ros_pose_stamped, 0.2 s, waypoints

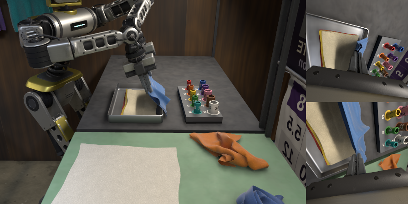R 551 -184 106, 30 14 -95, 85 42 33, 2. L 473 -23 105, 29 14 -95, 85 41 33, 2. Base. Camera 975 -1063 507, -38 82 -42, 91 42 1
right_pose: {position: {x: 0.5511, y: -0.1843, z: 0.1063}, orientation: {x: 0.522, y: 0.837, z: 0.138, w: 0.092}}
right_gripper: {position: 0.0022}
left_pose: {position: {x: 0.4734, y: -0.0230, z: 0.1053}, orientation: {x: 0.524, y: 0.835, z: 0.140, w: 0.087}}
left_gripper: {position: 0.0022}
base: {forward: 0.0000, left: 0.0000, turn_left: 0.000}

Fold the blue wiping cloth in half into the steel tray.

right_pose: {position: {x: 0.5282, y: -0.1961, z: 0.0897}, orientation: {x: 0.526, y: 0.838, z: 0.125, w: 0.077}}
right_gripper: {position: 0.0023}
left_pose: {position: {x: 0.4499, y: -0.0338, z: 0.0895}, orientation: {x: 0.525, y: 0.836, z: 0.131, w: 0.084}}
left_gripper: {position: 0.0000}
base: {forward: -0.0003, left: 0.0000, turn_left: -0.001}
